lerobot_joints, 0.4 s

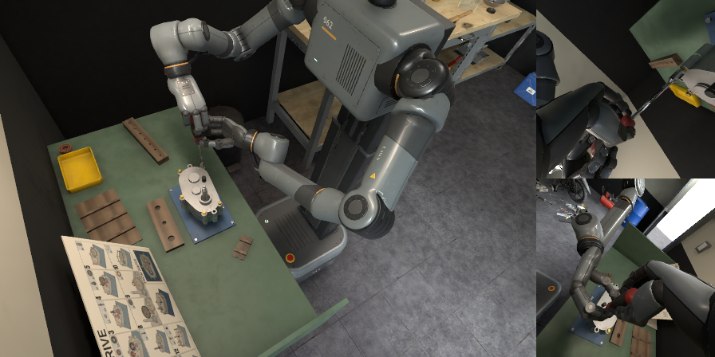R joints 22 33 -13 122 74 -98 -35, 473 -117 1144, 1 0 -100, 5 100 0, 23, tips 17 27 123, 25 66 125, 6 66 124, -13 41 58. L joints 49 39 -96 103 -68 -40 30, 469 -115 1085, 97 -26 1, 25 96 15, 18, tips 17 -30 123, 25 -65 124, 6 -64 124, -14 -63 121. Torso joints 844. Base. Camera 685 491 1807, -36 -45 -82, -85 51 10
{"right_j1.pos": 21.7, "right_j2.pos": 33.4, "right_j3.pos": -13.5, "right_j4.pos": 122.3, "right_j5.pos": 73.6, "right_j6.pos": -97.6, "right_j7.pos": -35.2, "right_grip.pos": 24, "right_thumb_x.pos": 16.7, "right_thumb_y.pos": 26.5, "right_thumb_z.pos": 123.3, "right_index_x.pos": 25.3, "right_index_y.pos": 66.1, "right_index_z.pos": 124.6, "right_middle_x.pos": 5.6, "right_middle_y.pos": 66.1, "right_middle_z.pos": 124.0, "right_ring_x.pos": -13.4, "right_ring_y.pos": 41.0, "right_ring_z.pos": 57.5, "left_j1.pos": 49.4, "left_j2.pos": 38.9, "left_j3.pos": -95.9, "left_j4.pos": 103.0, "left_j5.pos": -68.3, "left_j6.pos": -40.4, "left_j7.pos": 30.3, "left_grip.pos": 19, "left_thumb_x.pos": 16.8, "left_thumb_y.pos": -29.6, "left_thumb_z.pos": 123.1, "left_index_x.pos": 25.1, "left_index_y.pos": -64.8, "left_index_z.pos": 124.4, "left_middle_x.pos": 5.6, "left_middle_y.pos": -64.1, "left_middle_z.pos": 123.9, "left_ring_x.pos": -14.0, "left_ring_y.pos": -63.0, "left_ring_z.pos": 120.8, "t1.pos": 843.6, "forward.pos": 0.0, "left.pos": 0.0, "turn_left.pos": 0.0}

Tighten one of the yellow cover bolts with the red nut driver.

{"right_j1.pos": 21.7, "right_j2.pos": 33.4, "right_j3.pos": -13.5, "right_j4.pos": 122.2, "right_j5.pos": 73.6, "right_j6.pos": -97.6, "right_j7.pos": -35.2, "right_grip.pos": 9, "right_thumb_x.pos": 18.7, "right_thumb_y.pos": 41.5, "right_thumb_z.pos": 119.3, "right_index_x.pos": 24.4, "right_index_y.pos": 60.3, "right_index_z.pos": 123.2, "right_middle_x.pos": 5.6, "right_middle_y.pos": 60.4, "right_middle_z.pos": 122.6, "right_ring_x.pos": -13.2, "right_ring_y.pos": 41.1, "right_ring_z.pos": 57.3, "left_j1.pos": 49.4, "left_j2.pos": 38.8, "left_j3.pos": -95.9, "left_j4.pos": 102.9, "left_j5.pos": -68.4, "left_j6.pos": -40.4, "left_j7.pos": 30.5, "left_grip.pos": 28, "left_thumb_x.pos": 16.7, "left_thumb_y.pos": -23.9, "left_thumb_z.pos": 123.4, "left_index_x.pos": 25.8, "left_index_y.pos": -70.8, "left_index_z.pos": 124.4, "left_middle_x.pos": 5.6, "left_middle_y.pos": -69.9, "left_middle_z.pos": 124.0, "left_ring_x.pos": -14.6, "left_ring_y.pos": -69.3, "left_ring_z.pos": 120.8, "t1.pos": 843.5, "forward.pos": 0.0, "left.pos": 0.0, "turn_left.pos": 0.0}
